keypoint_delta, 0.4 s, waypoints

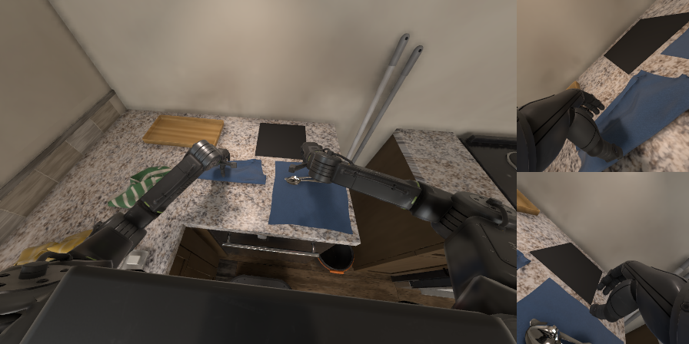R 171 498 420, 2 95 31, 6 -31 95, 25, tips 12 21 105, 18 58 105, 3 58 105, -11 59 102, -23 60 92. L -133 554 423, -1 100 0, -9 0 -100, 66, tips 12 0 104, 18 -79 105, 3 -79 105, -11 -79 102, -23 -79 90. Base. Head 6 54. Camera 1541, 0 81 58, 100 0 0

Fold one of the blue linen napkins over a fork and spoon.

R541491466502501504506495512t500500500i500500500m500500500r500500500l500499500 L509508495500500492501500509t500504500i500495500m500496500r500495500l500495498 B500500500
